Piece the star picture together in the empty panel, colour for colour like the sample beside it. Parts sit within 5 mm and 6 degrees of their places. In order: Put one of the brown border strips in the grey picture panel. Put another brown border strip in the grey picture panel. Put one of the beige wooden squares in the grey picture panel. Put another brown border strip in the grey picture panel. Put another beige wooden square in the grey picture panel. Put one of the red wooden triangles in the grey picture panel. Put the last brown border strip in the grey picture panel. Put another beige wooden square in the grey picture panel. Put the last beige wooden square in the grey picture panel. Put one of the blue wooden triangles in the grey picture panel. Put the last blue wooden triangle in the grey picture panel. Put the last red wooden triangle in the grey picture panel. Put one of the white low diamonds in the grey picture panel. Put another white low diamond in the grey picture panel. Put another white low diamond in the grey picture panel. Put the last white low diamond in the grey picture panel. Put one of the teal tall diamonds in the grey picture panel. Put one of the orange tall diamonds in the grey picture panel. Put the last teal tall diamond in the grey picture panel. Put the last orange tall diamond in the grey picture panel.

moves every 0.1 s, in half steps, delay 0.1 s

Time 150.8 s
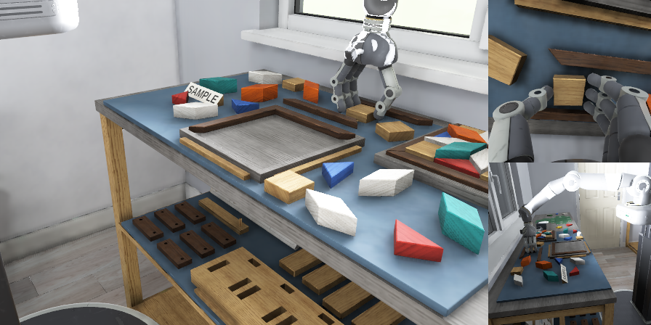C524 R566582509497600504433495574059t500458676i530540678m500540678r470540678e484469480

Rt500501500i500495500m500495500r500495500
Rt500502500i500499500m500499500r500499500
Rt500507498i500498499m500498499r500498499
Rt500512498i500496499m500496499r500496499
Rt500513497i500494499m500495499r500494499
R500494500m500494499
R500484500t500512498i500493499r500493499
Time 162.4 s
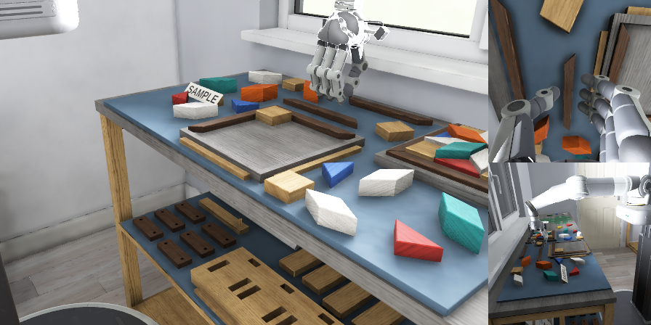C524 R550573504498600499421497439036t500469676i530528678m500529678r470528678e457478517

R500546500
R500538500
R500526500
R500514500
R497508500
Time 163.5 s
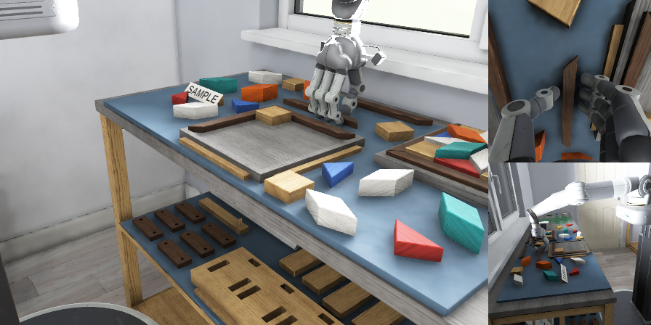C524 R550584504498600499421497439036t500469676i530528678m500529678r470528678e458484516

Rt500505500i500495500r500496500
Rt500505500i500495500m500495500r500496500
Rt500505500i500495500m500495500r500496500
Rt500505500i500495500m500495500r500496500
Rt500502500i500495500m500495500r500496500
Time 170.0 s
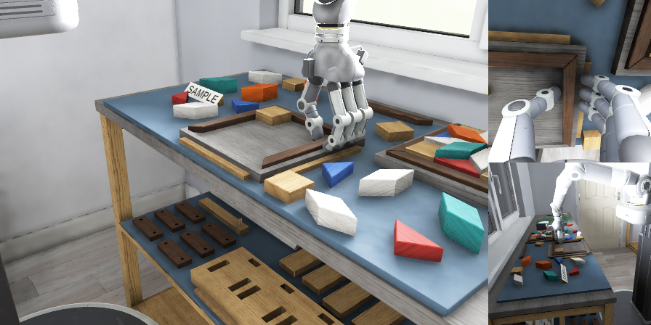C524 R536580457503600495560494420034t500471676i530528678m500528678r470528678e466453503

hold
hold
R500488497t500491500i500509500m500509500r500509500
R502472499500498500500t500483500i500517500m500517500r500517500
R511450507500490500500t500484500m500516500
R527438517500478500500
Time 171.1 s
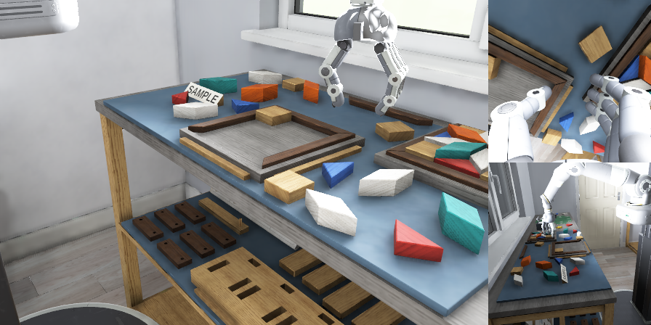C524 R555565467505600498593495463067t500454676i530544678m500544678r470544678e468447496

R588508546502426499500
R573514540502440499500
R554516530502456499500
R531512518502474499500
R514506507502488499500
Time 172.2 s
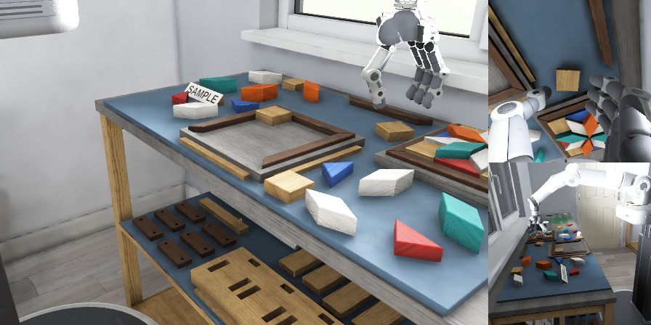C524 R576568479505600501597495522067t500454676i530544678m500544678r470544678e482461483

R500516500
R500530500
R500540500
R500546500
R500546500e504532502
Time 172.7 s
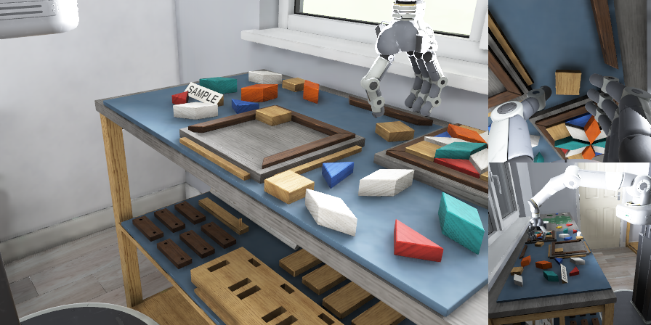C524 R576574479505600501597495522067t500454676i530544678m500544678r470544678e483464483

R501536502e503528503
R500526500
R500516500
R500508500
hold
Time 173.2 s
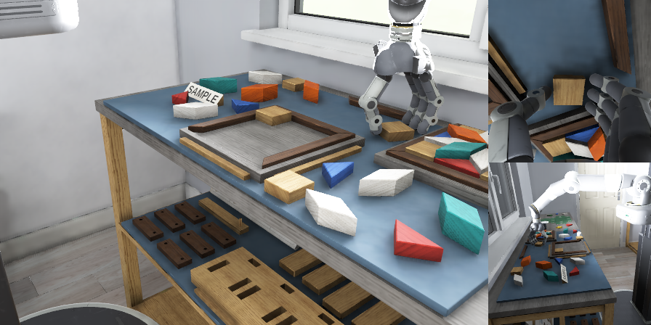C524 R576583479505600501597495522067t500454676i530544678m500544678r470544678e484471482

hold
hold
Rt500505500i500495500m500495500r500495500
hold
Rt500505500m500495500r500495500
Rt500505500i500495500m500495500r500495500
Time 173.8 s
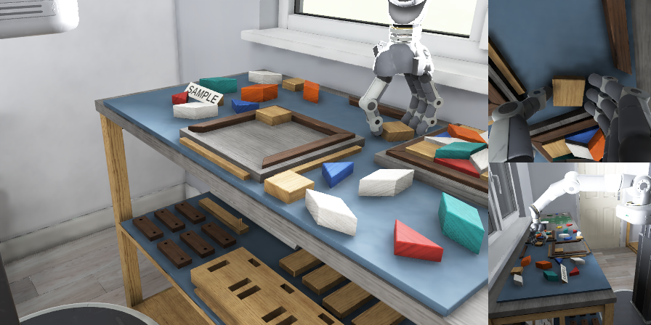C524 R576583479505600501597495522061t500456676i530541678m500541678r470541678e484471482

Rt500505500m500495500r500495500
Rt500501500i500496500m500495500r500495500
Rt500502500i500499500m500499500r500499500
Rt500507498i500498499m500498499r500498499
Rt500512497i500496499m500496499r500496499
Rt500513497i500495499m500494499r500495499
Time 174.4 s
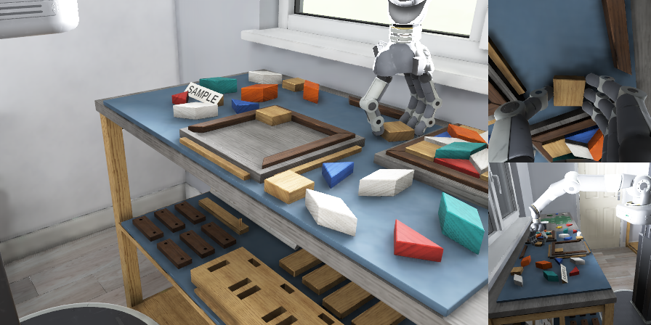C524 R576583479505600501597495522054t500460676i530537678m500537678r470537678e484471482

R500494500r500494499
R500482500m500493499
R494462500500498500500
R485436497500496500500
R467428491500492497500
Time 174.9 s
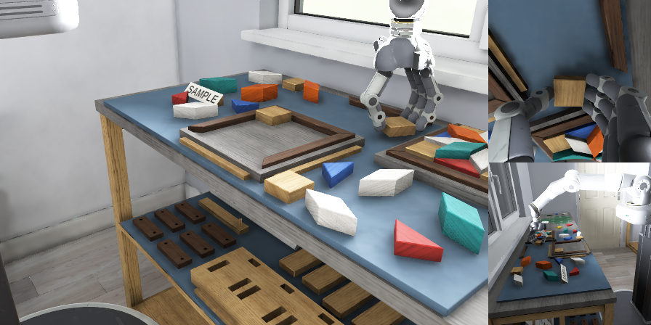C524 R576579479505600501597495523053t500461675i530537678m500537678r470537678e483468483

R442440484502484496500
R421456480502478496500
R407472476500474497500e451404510
R396488475500472497500e452412499
R393504472502472496500e459418482
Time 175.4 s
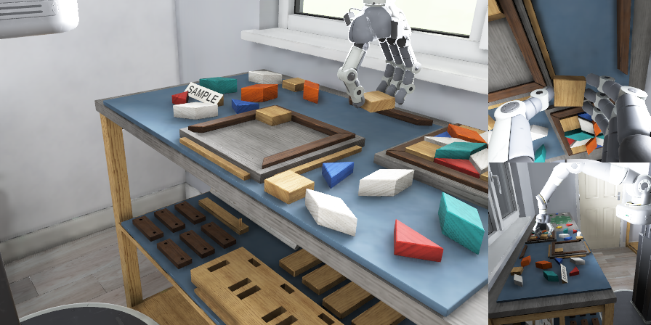C524 R559565474509600504592490538053t500461675i530537678m500537678r470537678e472441487

R396512473502472496500
R414516476502476499500
R435518484502482499500
R463514490500490500500
R482508494
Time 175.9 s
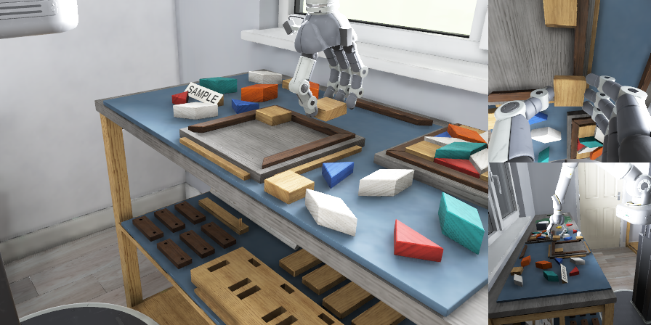C524 R533568468512599508579485559053t500461675i530537678m500537678r470537678e464423478

R493506498501498502500
R497506500
hold
hold
R501500502
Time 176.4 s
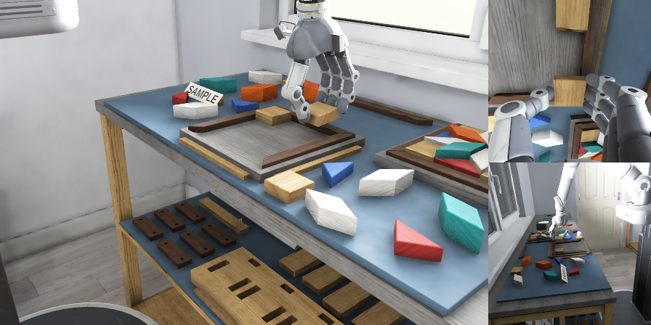C524 R532569467512599509578485560053t500461675i530537678m500537678r470537678e465423477

hold
hold
R499508498500502500500
R497516500
R498522501
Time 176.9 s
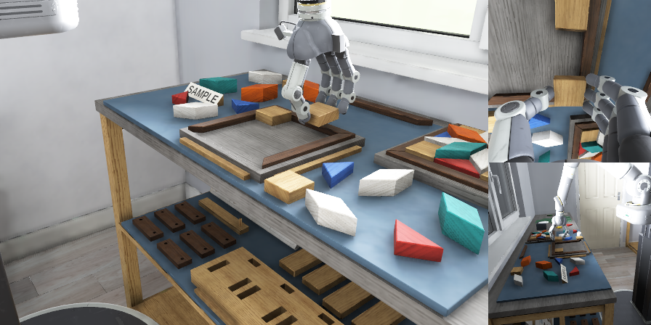C524 R532570468512599509579485560053t500461675i530537678m500537678r470537678e465423477

R500524500
R500522500
R502520499
R503518500
R504514502
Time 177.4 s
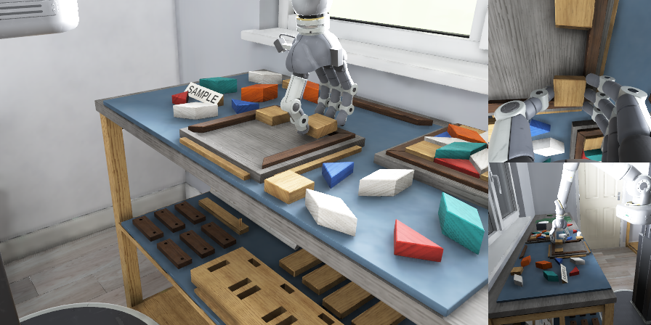C524 R532576467511599509579486559053t500461675i530537678m500537678r470537678e469427476

R504510499
R504508499
R504504499
R502502499
hold
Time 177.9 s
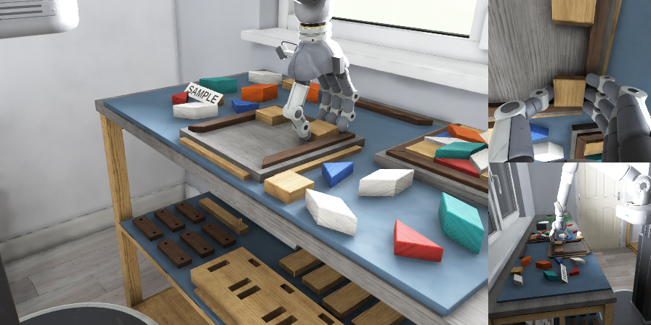C524 R533579468511599509579486559053t500461675i530537678m500537678r470537678e471429476

hold
Rt500506499i500497499m500497499r500497499
R501500502t500501500i500499500m500500501r500499500
Rt500498500i500502500m500502500r500502500
Rt500497500i500503500m500503500r500503500
Rt500497500i500504500m500504500r500504500
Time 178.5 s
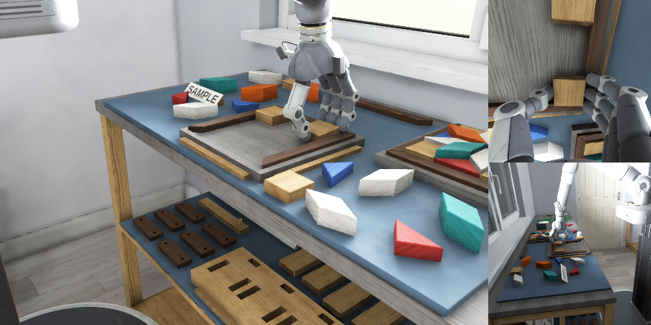C524 R533579468512599509579485559057t500459676i530538678m500538678r470538678e471429476

Rt500497500i500504500m500504500r500504500
hold
Rt500498500m500502500r500502500
hold
R501500502
hold
Ri500501501
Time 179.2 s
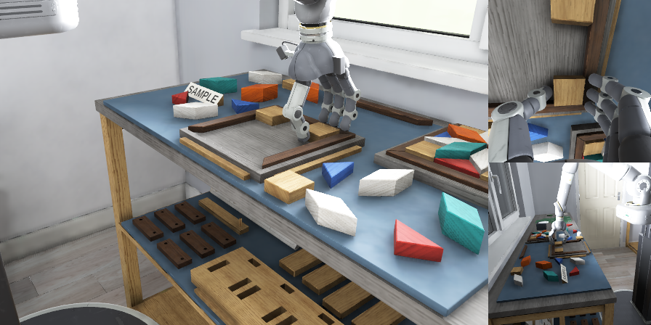C524 R533579468512599509579485560064t500455675i530543678m500543678r470543678e471430476

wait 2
R502488499
R502472496e485484504
R501452483e480474501
R504444465500502500500
R512450430498504501500
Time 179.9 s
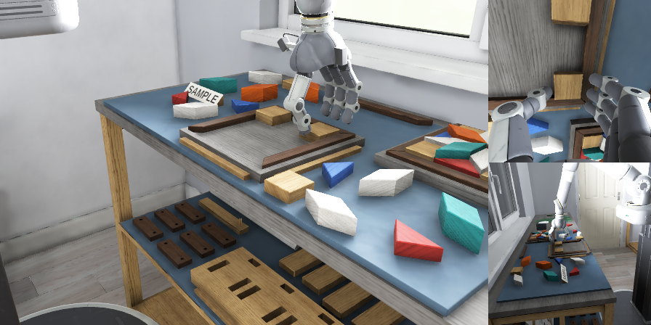C524 R534573466512599509579485559064t500455675i530544678m500543678r470543678e468426477

R516466398498504504500
R520478381500504503500
R521484373500506503500
R519488374498506504500e527514446
R521492375497506503500e528522450
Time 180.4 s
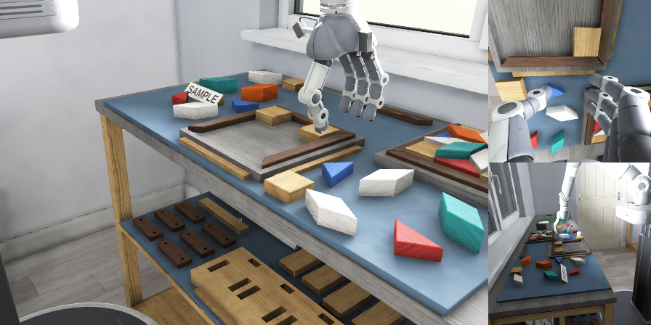C524 R538564439510599508582487556064t500455675i530544678m500543678r470543678e470423463

R521498375497506503500e529524444
R519500374498506501500e530528436
R519504374498506501500
R519508374497506503500
R520512378497506503500
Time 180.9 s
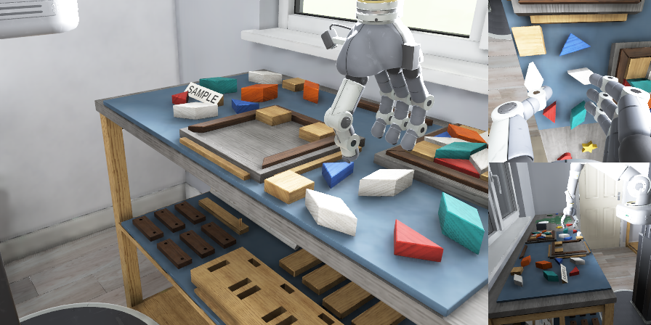C524 R544563405508600506585490552064t500455675i530544678m500543678r470543678e479430447

R520514387498506501500
R514514408
R510512431499502498500
R506508461497502500500e509524482
R503504482e506514498
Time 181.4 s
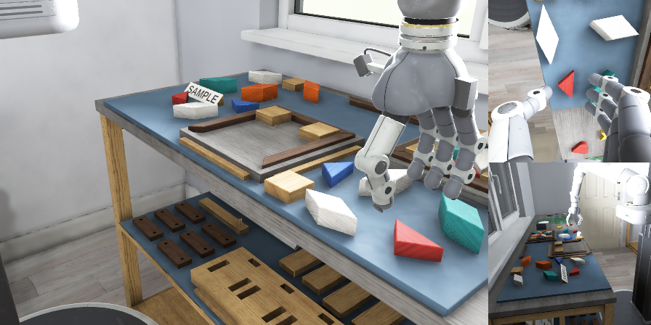C524 R548567377506600504587492548064t500455675i530544678m500543678r470543678e484442429

hold
hold
R500502500
hold
R500500500
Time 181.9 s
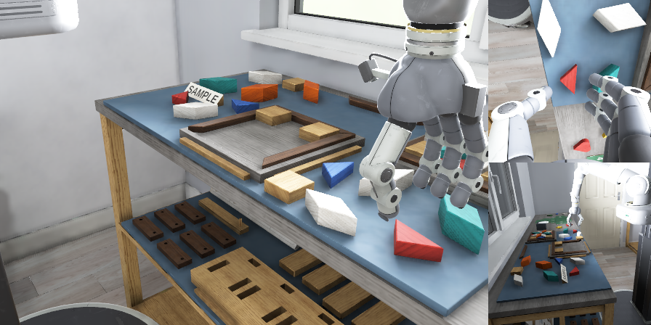C524 R548568374506600503587493548064t500455675i530544678m500543678r470543678e485444429

hold
hold
hold
R500506500t500504500i500495500m500496500r500496500
R498514501t500505500m500495500r500495500
R498528501i500494500m500495500r500495500
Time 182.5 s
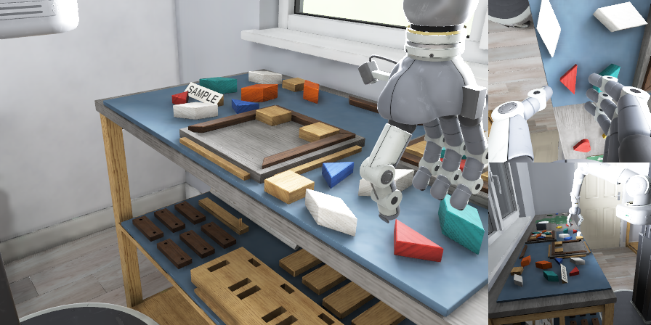C524 R548569374506600503587493548061t500457676i530541678m500541678r470541678e485444429

R498542501t500501500i500499500m500499500r500500501
R500546500t500503500i500498500m500498500r500498500
R500544500i500498500m500498500r500497500
R500534500t500504499i500497499m500497499r500497499
R500526500t500501501i500498500m500499500r500498500
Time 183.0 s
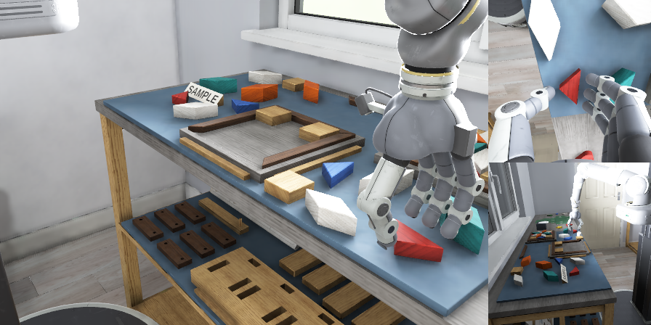C524 R548580374506600503588493548053t500461676i530537678m500537678r470537678e487450427

R500514500t500500501
R500508500
hold
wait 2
Rt500506500i500494500m500495500r500495500
hold
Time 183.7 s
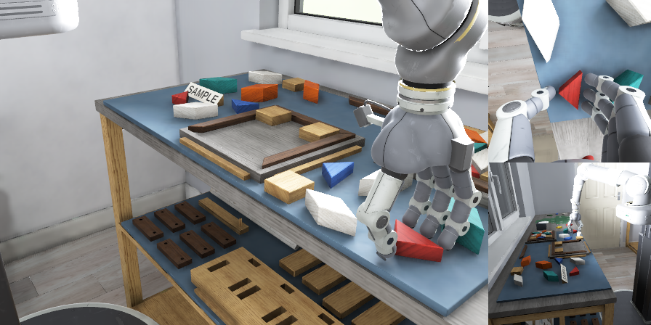C524 R548583374506600503588493548052t500461676i530536678m500537678r470536678e488453426

Rt500506500i500494500m500495500r500495500
Rt500506500i500494500m500495500r500495500
Rt500506500i500494500m500495500r500495500
Rt500501500i500499500m500495500r500499500
Rt500502499i500498499m500499500r500499500
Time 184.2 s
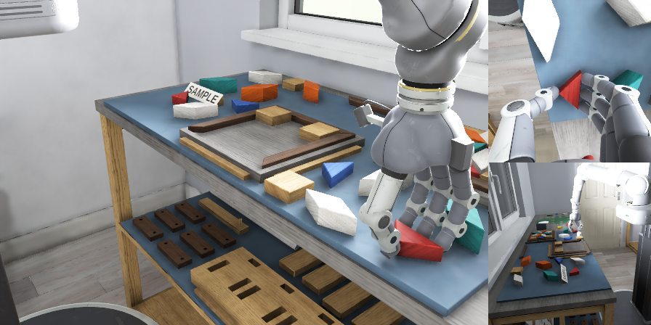C524 R548583374506600503588493548038t500468677i530528679m500529678r470529678e488453426

Rt500508497i500495498m500497499r500496499
Rt500514496i500492498m500495498r500493498
Rt500517495i500491498m500493498r500491498
R498494501m500493498
R500484500r500492498
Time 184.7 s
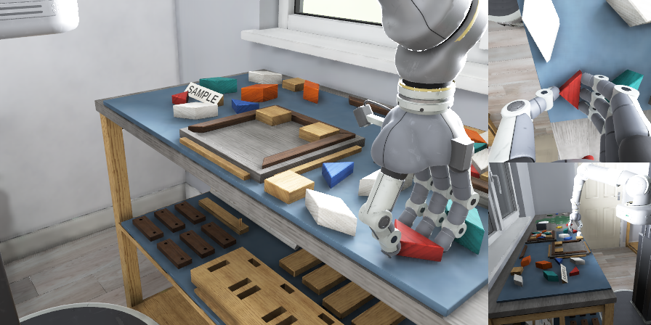C524 R548583374506600503588493548036t500469676i530528678m500528678r470529678e488453426

R498464504
R496440514e487456522
R492430538502500499500e481442537
R484442568502498499500e477436551
R478460592502496499500e475438560
